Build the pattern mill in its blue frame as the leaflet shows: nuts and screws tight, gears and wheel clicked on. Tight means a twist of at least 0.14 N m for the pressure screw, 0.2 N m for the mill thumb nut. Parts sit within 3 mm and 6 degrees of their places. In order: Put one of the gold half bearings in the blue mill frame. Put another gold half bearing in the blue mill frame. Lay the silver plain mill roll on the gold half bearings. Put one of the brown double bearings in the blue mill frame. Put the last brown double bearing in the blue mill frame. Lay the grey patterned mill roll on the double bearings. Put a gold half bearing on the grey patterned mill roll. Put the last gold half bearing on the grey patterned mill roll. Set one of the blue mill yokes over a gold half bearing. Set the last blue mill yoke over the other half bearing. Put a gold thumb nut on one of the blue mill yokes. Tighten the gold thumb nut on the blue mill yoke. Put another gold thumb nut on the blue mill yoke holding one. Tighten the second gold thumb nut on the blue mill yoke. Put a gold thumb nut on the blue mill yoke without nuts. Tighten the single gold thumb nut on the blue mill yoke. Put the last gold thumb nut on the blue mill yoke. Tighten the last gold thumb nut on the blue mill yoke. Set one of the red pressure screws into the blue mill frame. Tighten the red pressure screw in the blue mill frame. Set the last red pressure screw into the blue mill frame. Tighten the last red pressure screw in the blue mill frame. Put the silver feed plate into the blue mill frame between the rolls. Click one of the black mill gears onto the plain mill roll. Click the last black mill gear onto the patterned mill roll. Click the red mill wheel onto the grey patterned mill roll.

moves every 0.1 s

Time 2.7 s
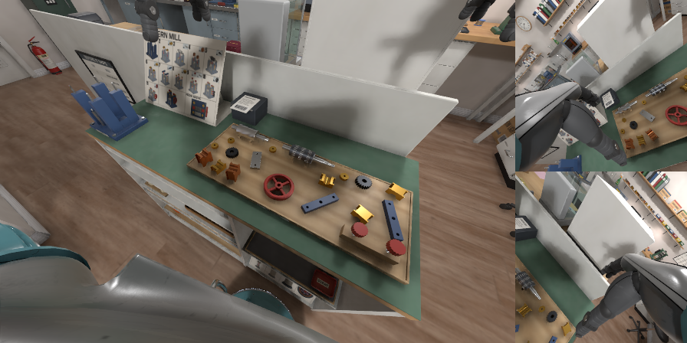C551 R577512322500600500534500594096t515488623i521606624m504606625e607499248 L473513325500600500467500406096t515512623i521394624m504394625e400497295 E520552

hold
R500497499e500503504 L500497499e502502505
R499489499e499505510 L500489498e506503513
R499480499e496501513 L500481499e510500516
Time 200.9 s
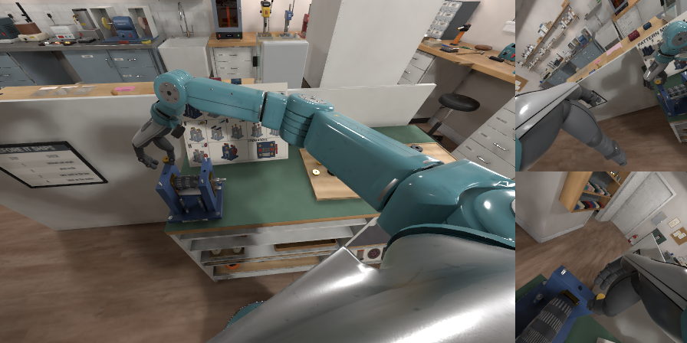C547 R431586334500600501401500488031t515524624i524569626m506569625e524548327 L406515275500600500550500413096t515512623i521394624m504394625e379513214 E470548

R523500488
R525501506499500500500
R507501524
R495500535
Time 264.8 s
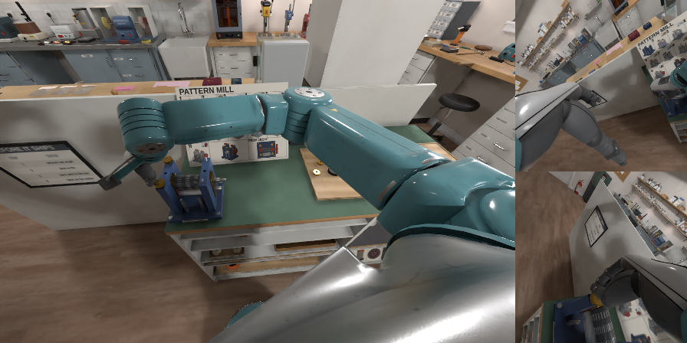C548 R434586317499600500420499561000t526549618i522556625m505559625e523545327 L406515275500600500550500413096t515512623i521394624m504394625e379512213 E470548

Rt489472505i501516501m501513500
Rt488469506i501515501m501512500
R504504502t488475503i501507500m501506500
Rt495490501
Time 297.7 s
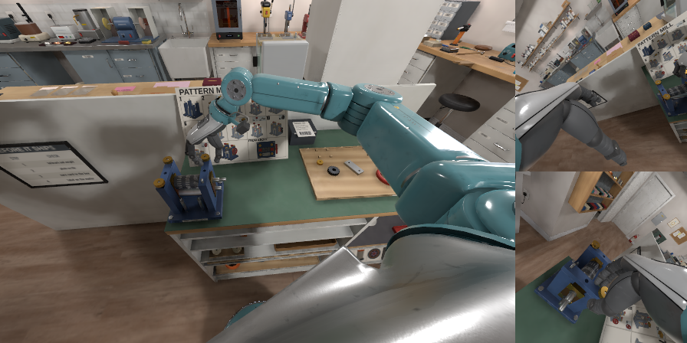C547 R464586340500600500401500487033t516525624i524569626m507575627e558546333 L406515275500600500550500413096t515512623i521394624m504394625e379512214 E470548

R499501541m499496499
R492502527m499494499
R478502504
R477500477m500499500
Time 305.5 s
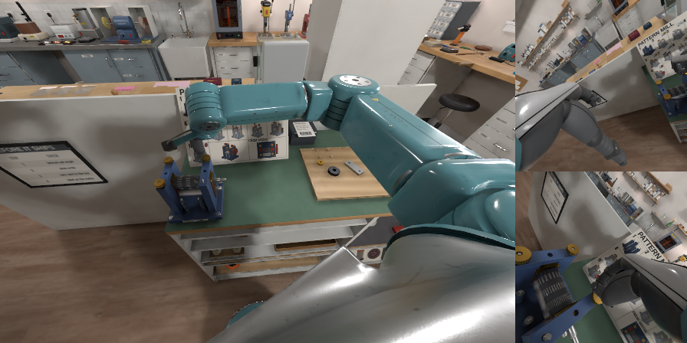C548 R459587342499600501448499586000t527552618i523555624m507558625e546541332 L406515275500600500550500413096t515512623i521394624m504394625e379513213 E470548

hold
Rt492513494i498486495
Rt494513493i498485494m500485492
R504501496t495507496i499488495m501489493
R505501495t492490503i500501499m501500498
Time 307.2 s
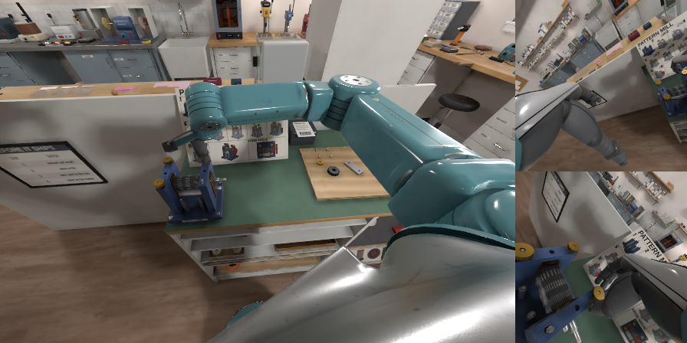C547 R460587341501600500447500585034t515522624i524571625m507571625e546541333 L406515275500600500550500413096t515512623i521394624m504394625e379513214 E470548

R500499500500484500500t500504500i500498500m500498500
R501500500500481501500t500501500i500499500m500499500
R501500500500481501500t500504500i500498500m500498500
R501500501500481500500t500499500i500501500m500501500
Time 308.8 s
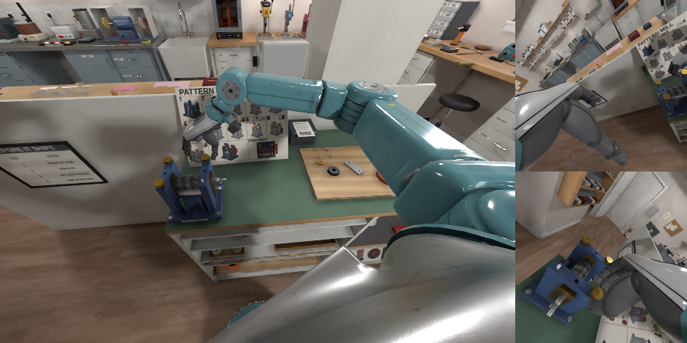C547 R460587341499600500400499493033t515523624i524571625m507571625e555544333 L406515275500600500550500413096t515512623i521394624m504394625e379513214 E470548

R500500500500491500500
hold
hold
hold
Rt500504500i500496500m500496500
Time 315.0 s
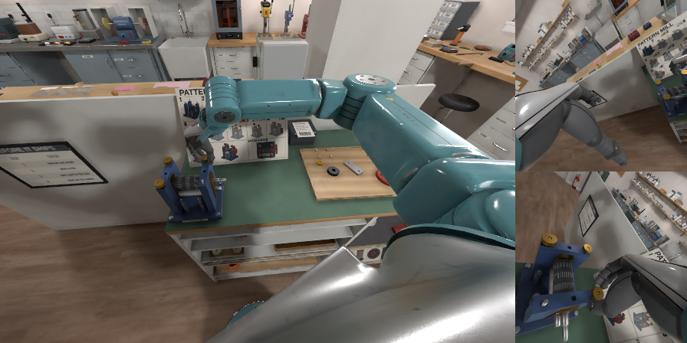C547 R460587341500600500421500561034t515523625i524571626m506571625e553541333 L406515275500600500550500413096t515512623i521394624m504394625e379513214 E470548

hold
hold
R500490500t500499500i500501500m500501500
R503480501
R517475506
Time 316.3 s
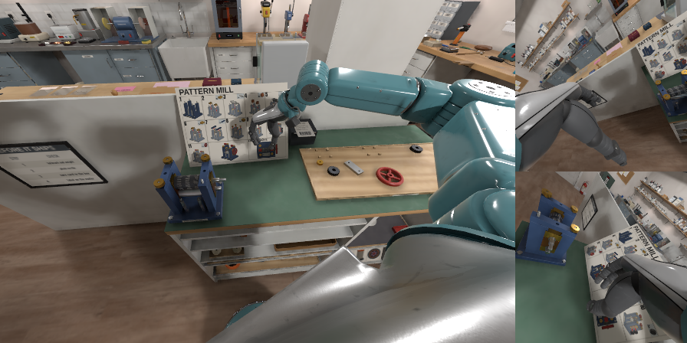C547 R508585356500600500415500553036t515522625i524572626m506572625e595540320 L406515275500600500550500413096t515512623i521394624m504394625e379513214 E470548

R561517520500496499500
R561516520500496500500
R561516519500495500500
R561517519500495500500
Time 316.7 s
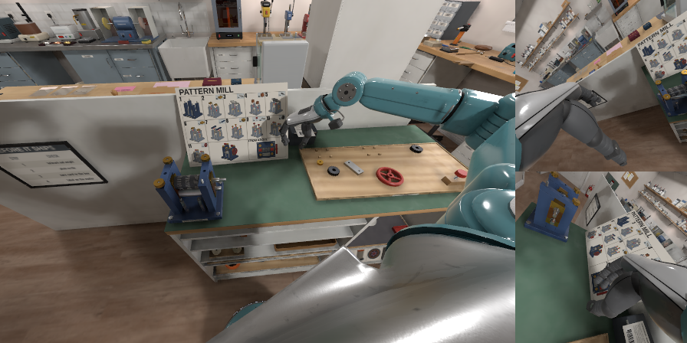C547 R534592364499600500412499547036t515522625i524572626m506572625e608540308 L406515275500600500550500413096t515512623i521394624m504394625e379513214 E470548

R560517520500496499500
R558518519500496499500
R554520517500496499500
R544527514
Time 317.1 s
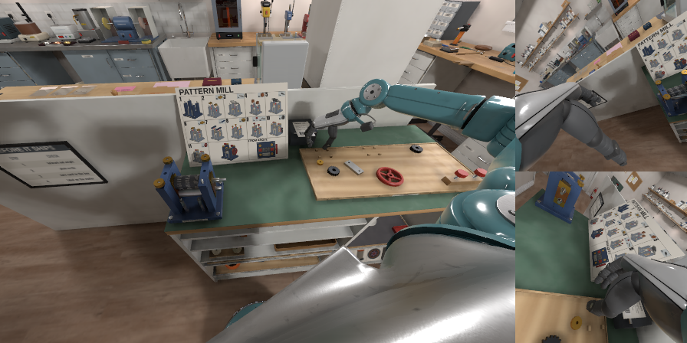C547 R557600372499600500410500543036t515522625i524572626m506572625e613540302 L406515275500600500550500413096t515512623i521394624m504394625e379513214 E470548

R533533511
R520531506
R510525503
R503517501
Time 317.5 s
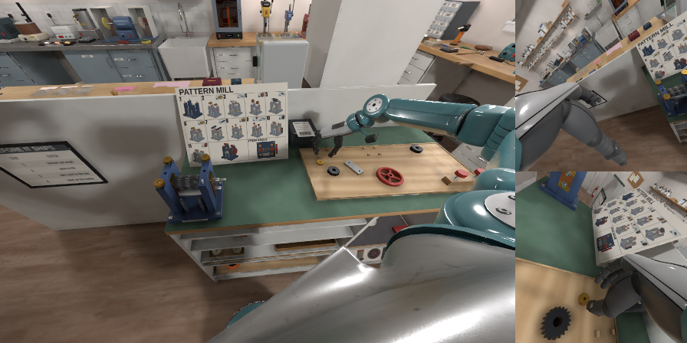C547 R565612374500600500409500542036t515522625i524572626m506572625e612542303 L406515275500600500550500413096t515512623i521394624m504394625e379513214 E470548

R500511500
R500506500
R500502500
hold
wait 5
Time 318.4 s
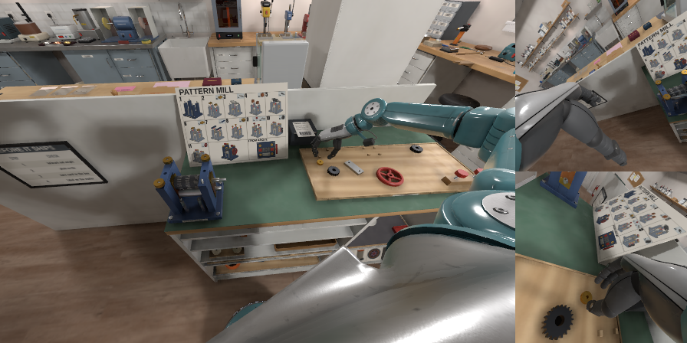C547 R565614374500600500409500542036t515522625i524572626m506572625e612542304 L406515275500600500550500413096t515512623i521394624m504394625e379513214 E470548

R499500501500499500500
hold
hold
hold
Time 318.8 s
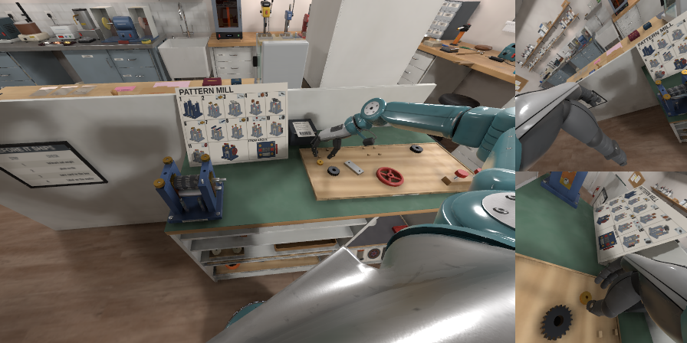C547 R565614374500600500409500542036t515522625i524572626m506572625e611542304 L406515275500600500550500413096t515512623i521394624m504394625e379513214 E470548

R500510499
R500519500
R499521500
R500517500
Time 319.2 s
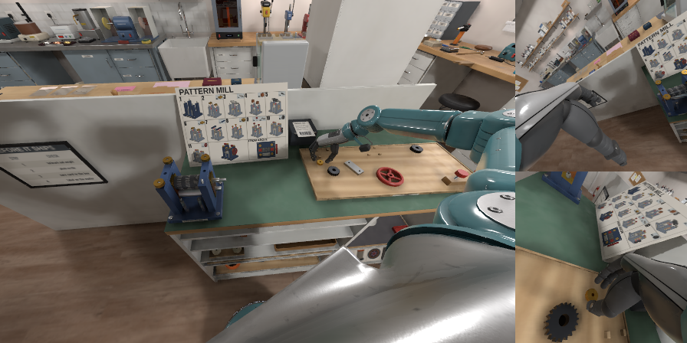C548 R564621374500600500409500542036t515522625i524572626m506572625e610544306 L406515275500600500550500413096t515512623i521394624m504394625e379513213 E470548

R500513500
R500509500
R500505500
hold
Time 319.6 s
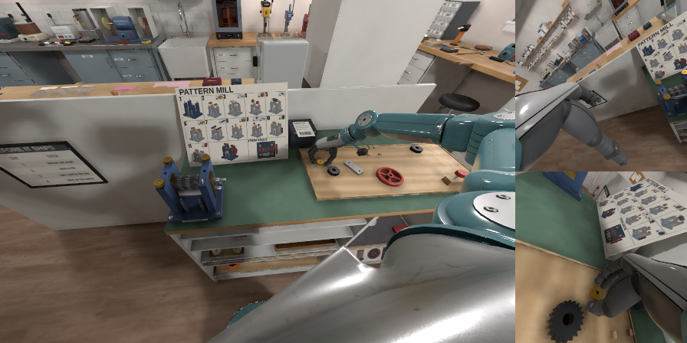C547 R564624374500600500409500542036t515522625i524572626m506572625e609545307 L406515275500600500550500413096t515512623i521394624m504394625e379513214 E470548

hold
Rt500504500i500496500m500497500
Rt500506500i500494500m500495500
Ri500494500m500495500
Rt500505500i500494500m500495500
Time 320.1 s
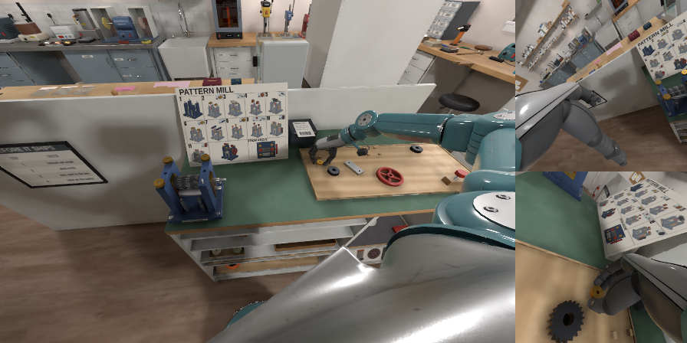C547 R564624374500600500409500542026t515526625i524566626m506567625e609545307 L406515275500600500550500413096t515512623i521394624m504394625e379513214 E470548

Rt500505500i500494500m500495500
Rt500505500i500493500m500495500
Rt500500499i500498500m500495500
Rt501508497i499495498m500497498
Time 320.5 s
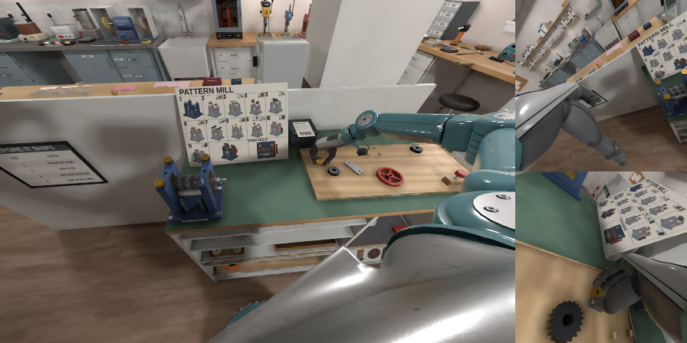C547 R564624374500600500409500542021t515527625i524563626m506563626e609545307 L406515275500600500550500413096t515512623i521394624m504394625e379513214 E470548

Rt502516495i498492497m500495497
Rt502522493i498489496m500493496
Rt502520494m500492497
hold
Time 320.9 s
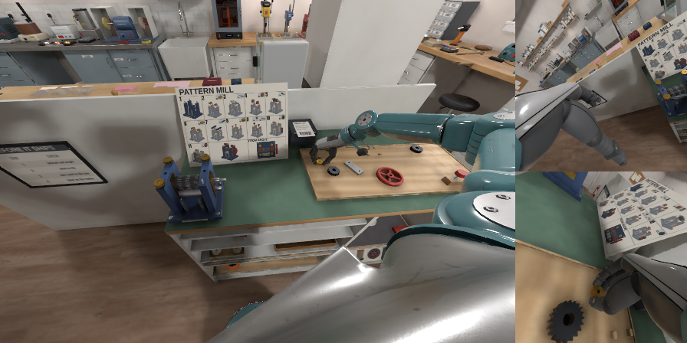C547 R564624374500600500409500542018t515530624i524563626m506563625e609545307 L406515275500600500550500413096t515512623i521394624m504394625e379513214 E470548

hold
R500491500
R500479500
R497462499
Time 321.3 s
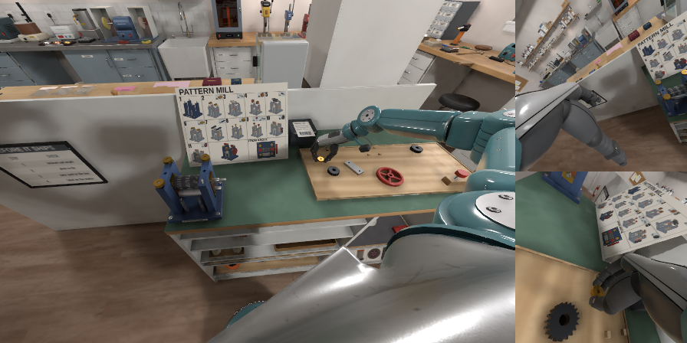C548 R564618374500600500409500542018t514530624i524562626m506563625e610544306 L406515275500600500550500413096t515512623i521394624m504394625e379512214 E470548

R491450496
R478449489500496500500
R464457481500492500500
R452469474500491501500
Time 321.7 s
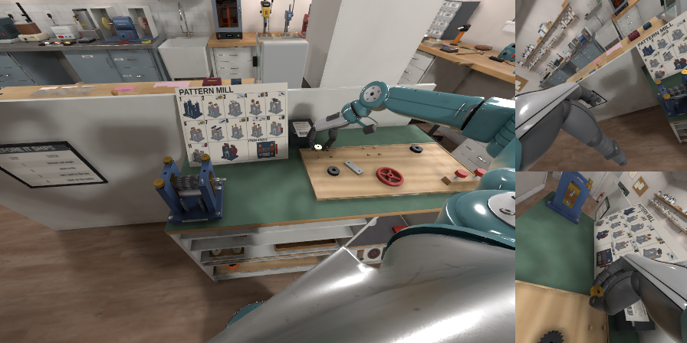C547 R553599368500600500406500535018t514530624i524562626m506563625e613540302 L406515275500600500550500413096t515512623i521394624m504394625e379513214 E470548

R446479471500491501500
R443485470500490500500
R442486470499490500500e486500518
R442486469499490501500e483499520
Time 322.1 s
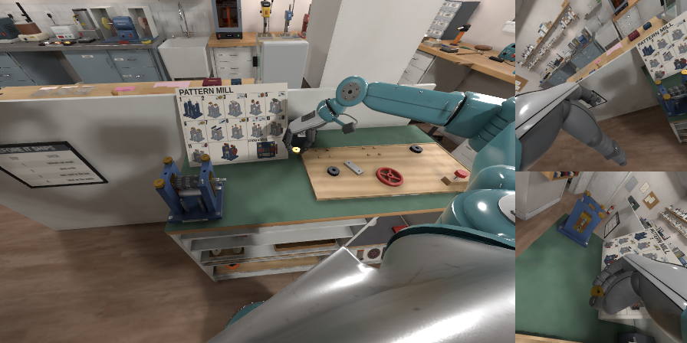C548 R529593356500600500402500522018t514530624i524562626m506563625e609541307 L406515275500600500550500413096t515512623i521394624m504394625e379513214 E470548

R442485469500490501500e478499523
R443487469500490500500
R443486470500490500500
R443486470500490501500
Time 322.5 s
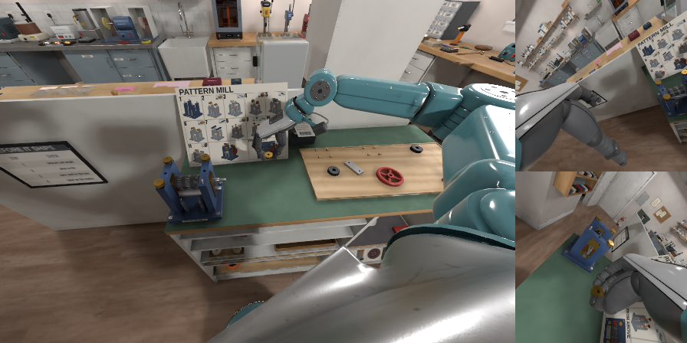C547 R505586343500600500400500508018t514530624i524562626m506563625e599540317 L406515275500600500550500413096t515512623i521394624m504394625e379512214 E470548

R443485470500491501500t504519494m500491496
R443486469499491501500e455495525
R444488470499490500500e451493523
R450492474500491500500
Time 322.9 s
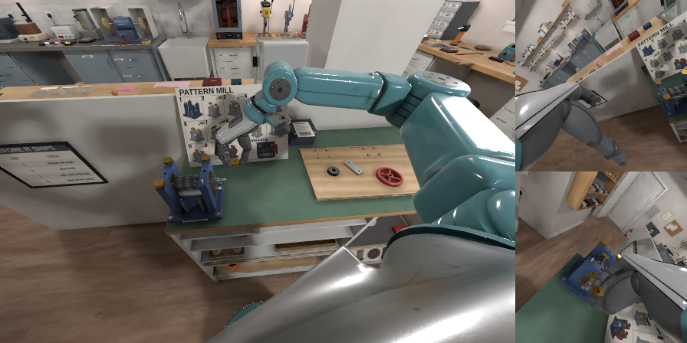C547 R482581330500600500400500494018t515530624i524562626m507563625e580539328 L406515275500600500550500413096t515512623i521394624m504394625e379512214 E470548

R458495477500493501500
R466496482500496501500
R472498484500498501500
R476501487
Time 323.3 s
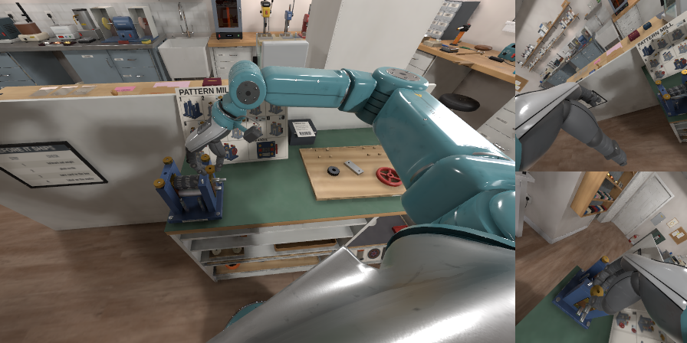C547 R468580323500600500401500488018t515530624i524562626m507563625e564538332 L406515275500600500550500413096t515512623i521394624m504394625e379513214 E470548

R480503489
R486504492
R492505496
R496503499
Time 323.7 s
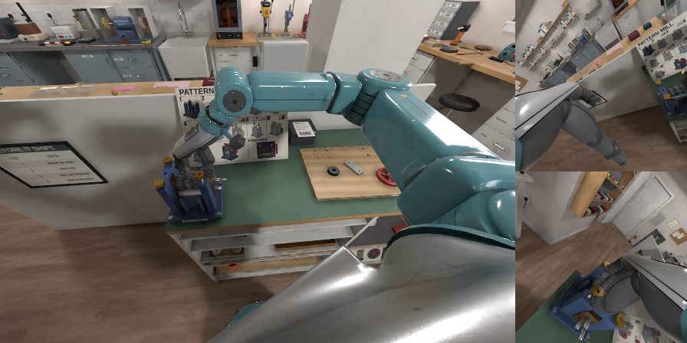C547 R463582320500600500401500488018t515530624i524562626m507563625e558539333 L406515275500600500550500413096t515512623i521394624m504394625e379513214 E470548

R499501500
hold
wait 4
R500501500
R501503500e500497500
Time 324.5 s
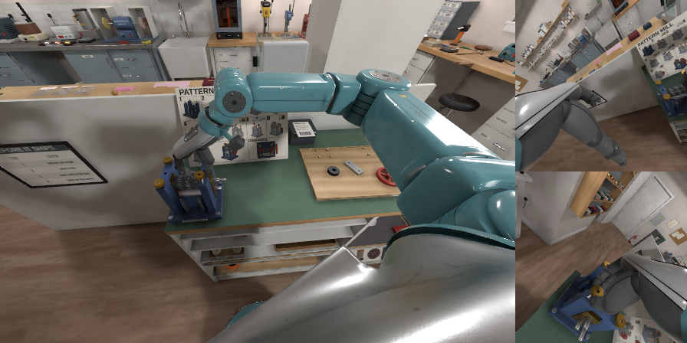C547 R463582320499600500401499488018t515530624i524562626m507563625e558539333 L406515275500600500550500413096t515512623i521394624m504394625e379513214 E470548

R501504500
R500504500
R500505500
R500505500
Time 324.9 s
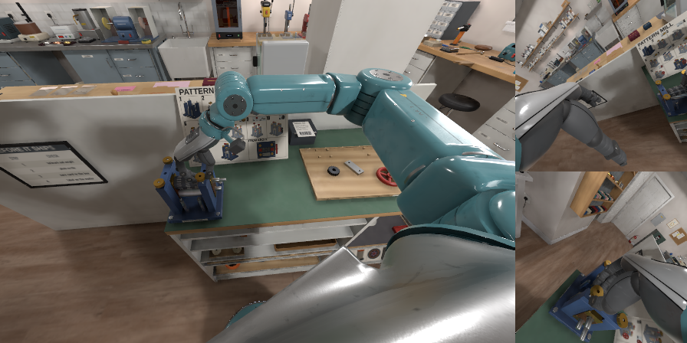C547 R463584320499600500401499488018t515530624i524562626m507563625e558539333 L406515275500600500550500413096t515512623i521394624m504394625e379512214 E470548

R500505500
R500505500
R500505500
R500505500
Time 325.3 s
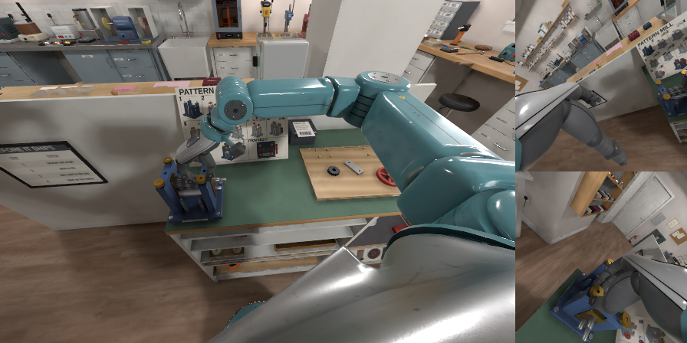C547 R463586320499600500401499488018t515530624i524562626m507563625e558540333 L406515275500600500550500413096t515512623i521394624m504394625e379512214 E470548

hold
R500500500
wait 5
Rt502516495i498491497m499494498
Rt501507498i499496499m500497499
Rt500499500i500501500m501500500
Rt500499500i500501500m500501500
Rt500499500i500502500m500502500
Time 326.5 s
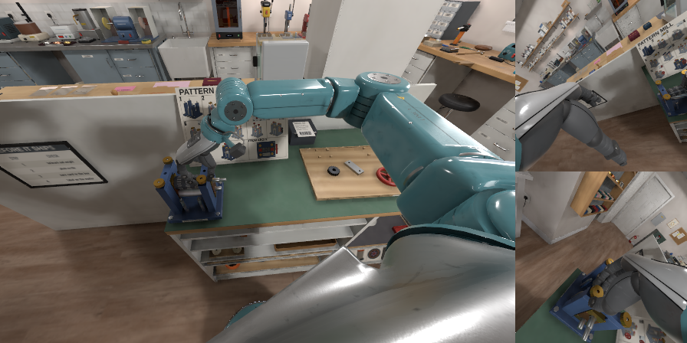C547 R463586320499600500401499488022t515528624i524564626m507564625e558540333 L406515275500600500550500413096t515512623i521394624m504394625e379512214 E470548

Rt500498500i500502500m500502500
Rt500496500i500504500m500504500
hold
Rt500498500i500504500
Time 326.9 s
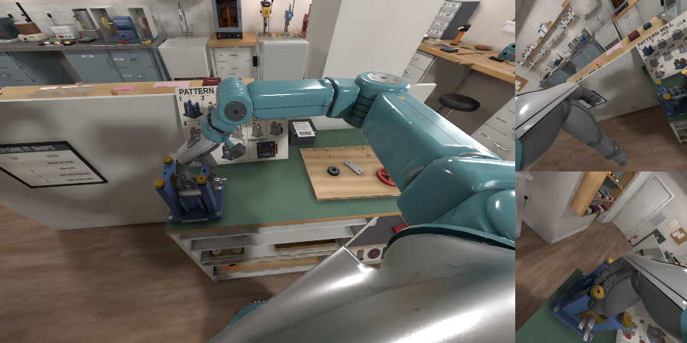C547 R463586320499600500401499488029t515524624i524568626m507568625e558540333 L406515275500600500550500413096t515512623i521394624m504394625e379512214 E470548

Ri500502500m500501500
R499500499
R494500490i499500500m500501500
R490500479
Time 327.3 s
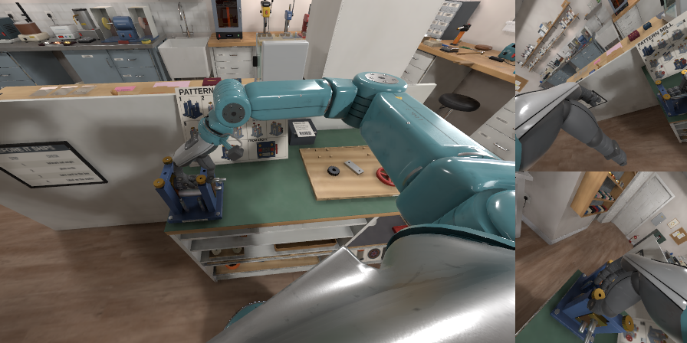C548 R461586317500600500401499489031t515523624i524569626m507569625e557540333 L406515275500600500550500413096t515512623i521394624m504394625e379512214 E470548

R504500480
R524500489500499500500
R523500507500499500500
R505500524
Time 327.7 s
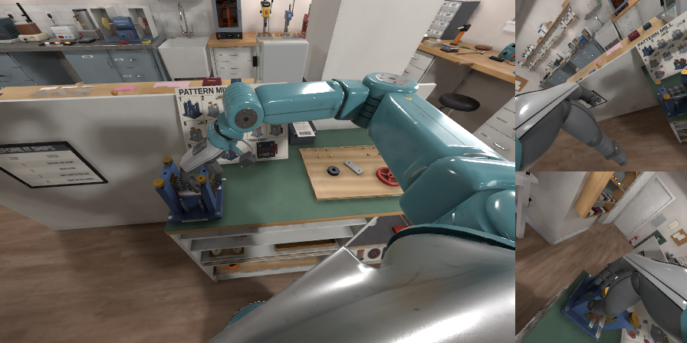C547 R467586315499600500401499487032t515524624i524569626m507572626e561541332 L406515275500600500550500413096t515512623i521394624m504394625e378513214 E470548

R495500535500500499500
R497501542m498494499
R490501526m498492498
R476501502i499492499m499498500e474496502
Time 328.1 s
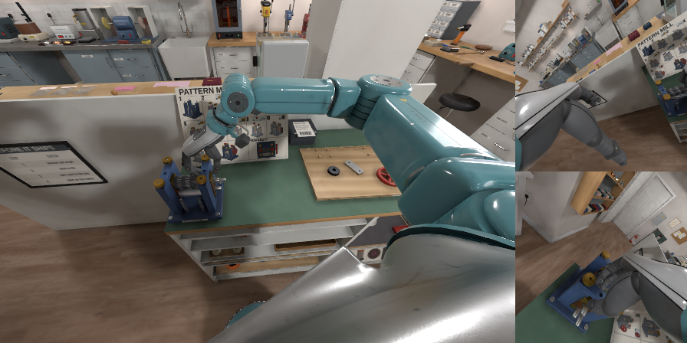C548 R463586326500600499401500487031t515524624i524570626m506568625e559541332 L406515275500600500550500413096t515512623i521394624m504394625e378512213 E470548

R476500474i500497499
R492499458501499500500i500500499m501501500
R516500464i500501500
R531499478t510510500
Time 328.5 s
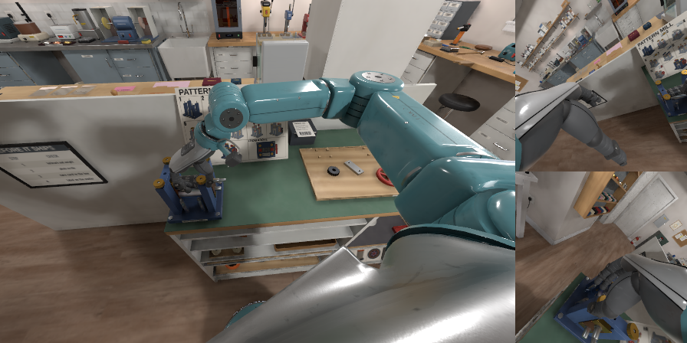C547 R463587314500600501401500486033t514522624i524569625m507569625e555540333 L406515275500600500550500413096t515512623i521394624m504394625e379513214 E470548

R523500504
R504500524t501502500
R496501536t499500500
R498501541m498495499
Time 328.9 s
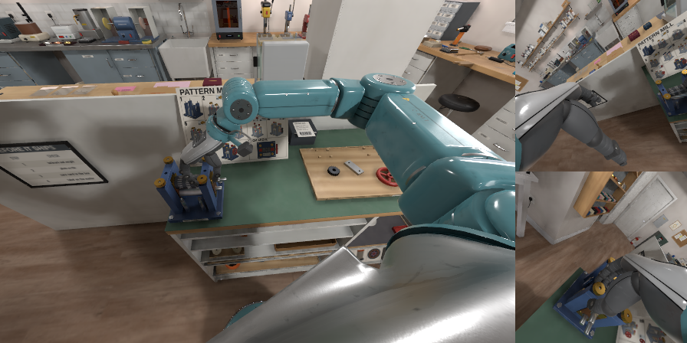C547 R466586322500600500401500486034t516525624i525575626m507572626e561541333 L406515275500600500550500413096t515512623i521394624m504394625e379513214 E470548

R490501525m498493499e490498501
R476501502i498492499m499498500e474496502
R477500476
R493500459i500499500m500501500
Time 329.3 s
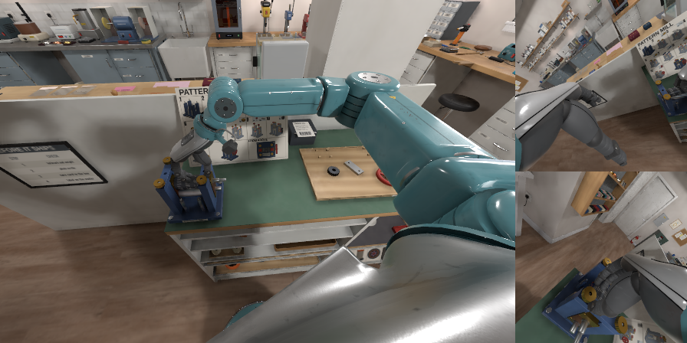C548 R459587321501600501401501487034t509520624i523569625m506569625e554540333 L406515275500600500550500413096t515512623i521394624m504394625e379513213 E470548

R516499464
R531499477t510509500
R523500504
R504501524t501501500
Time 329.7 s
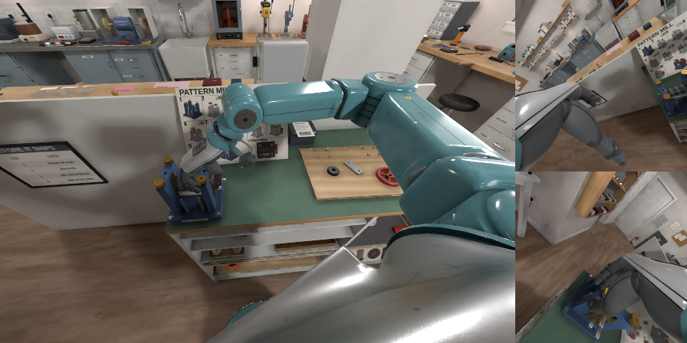C547 R467587315500600500401500486031t516524625i524569625m507571626e561540333 L406515275500600500550500413096t515512623i521394624m504394625e378513214 E470548

R496501536
R498501541t499500500m499495499
R490501525m500493499e490497501
R476501502i498492499m500498500
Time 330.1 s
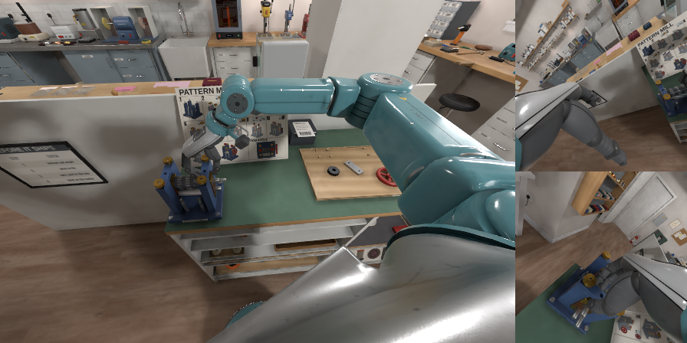C548 R462587326500600500401500486030t515524625i524570626m506569625e559541332 L406515275500600500550500413096t515512623i521394624m504394625e378513213 E470548

R477500476i500497499
R493500459i500500499m500501500
R516499464i500501500
R531499477t510510500
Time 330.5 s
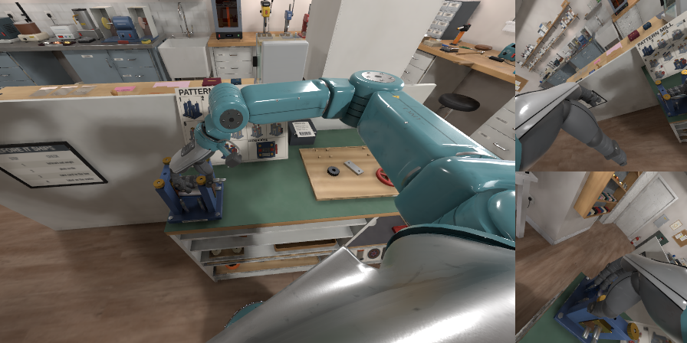C547 R463587314500600501401500486033t514522625i524569625m506569625e555540333 L406515275500600500550500413096t515512623i521394624m504394625e379513214 E470548

R523500504
R505501524t501501500
R496501536
R498501541t499499500m498495499e500498500
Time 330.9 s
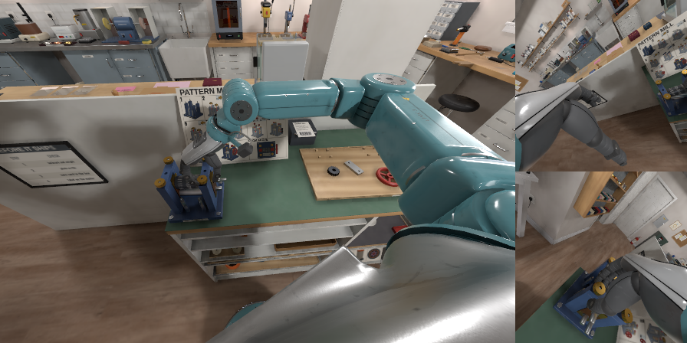C547 R466587322500600500401500486034t516525625i525575626m507572626e561541333 L406515275500600500550500413096t515512623i521394624m504394625e379513214 E470548

R490501525m499492498
R476501502i499492499m500498499
R477500475
R493500459i500499500
